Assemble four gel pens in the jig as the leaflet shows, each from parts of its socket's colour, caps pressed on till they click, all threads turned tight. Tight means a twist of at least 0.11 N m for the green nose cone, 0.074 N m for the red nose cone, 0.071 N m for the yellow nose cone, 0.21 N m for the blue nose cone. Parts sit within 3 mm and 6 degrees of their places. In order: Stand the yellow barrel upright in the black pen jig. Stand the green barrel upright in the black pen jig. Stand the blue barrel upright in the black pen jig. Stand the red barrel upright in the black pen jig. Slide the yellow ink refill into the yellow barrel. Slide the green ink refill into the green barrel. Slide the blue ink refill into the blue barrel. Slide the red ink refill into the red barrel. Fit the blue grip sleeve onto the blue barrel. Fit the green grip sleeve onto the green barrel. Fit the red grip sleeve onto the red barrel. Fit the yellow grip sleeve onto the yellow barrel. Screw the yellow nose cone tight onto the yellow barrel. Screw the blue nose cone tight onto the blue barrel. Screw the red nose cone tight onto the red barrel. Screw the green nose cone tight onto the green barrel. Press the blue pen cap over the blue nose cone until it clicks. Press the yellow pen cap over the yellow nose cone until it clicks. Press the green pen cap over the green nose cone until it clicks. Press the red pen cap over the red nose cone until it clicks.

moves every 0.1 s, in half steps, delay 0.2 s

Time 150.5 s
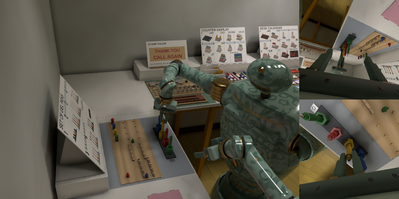C532 R529700512499600500408499539016e549652581 L564680437467570563412500453080e622665347

R502500500500622502500
R502500500500622502500
R500500502500622500500
R500500502500622500500
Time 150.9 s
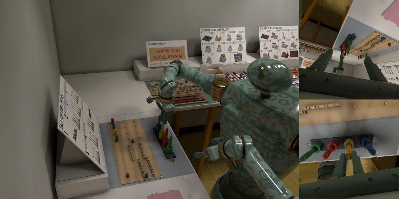C532 R529700512499600500472500596016e549653581 L564680437467570563412500453080e622665347

R500500500500622500500
R502500500500622500500e498496500
R502500500500622500500
R500500500500622500500
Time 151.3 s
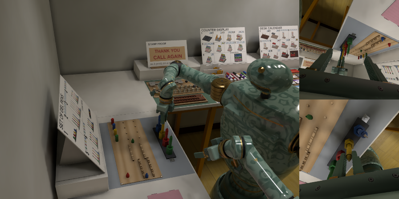C532 R529700512500600500557500582016e549653581 L564680437467570563412500453080e622665347

R500500500500622500500
R500500500500622500500
R500500500500618502500
R500500500500598502500
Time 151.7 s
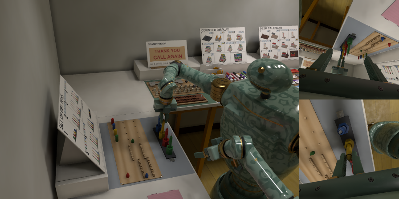C532 R529700512500600500600500508016e548653581 L564680437467570563412500453080e622665347

R502500500500570500500
R502500500500538500500
R500500500500514500500
hold
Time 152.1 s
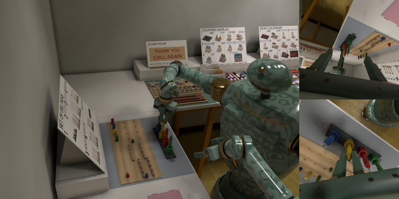C532 R529700512499600500585501448016e548654581 L564680437467570563412500453080e622665347

hold
R502500500500476500510
R502500500500450500509
R500500502500418500500
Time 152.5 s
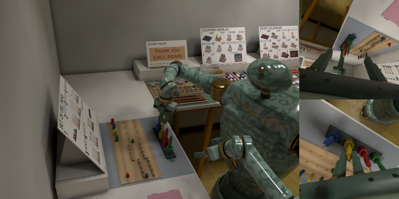C532 R529700512500600501585501447016e548654581 L564680437467570563412500453080e622665347

R500500502500394500500
R502498500500384500500
R502498500500382500500
R500498500500382500500
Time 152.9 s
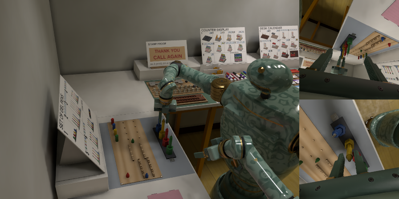C532 R529700512500600500600500508025e549654581 L564680437467570563412500453080e622665347

R500500500500382500500
R502500500500380500500
R502498500500380500500
R500498500500382500500
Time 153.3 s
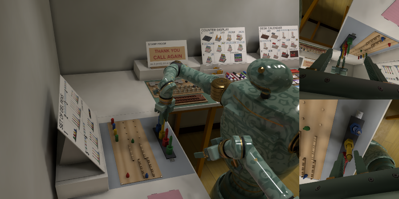C532 R529700512500600500559500580025e548654581 L564680437467570563412500453080e622665347

R500498500500382500500
R500500500500380500500
R502500500500380500500
R502498500500380500500
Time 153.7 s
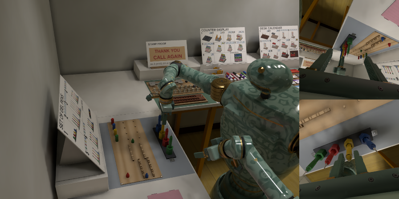C532 R529700512500600500477500597025e548654581 L564680437467570563412500453080e622665347

R502498500500382500500
R500498500500382500500
R500500500500382500500e500494502
R500498500500382500500
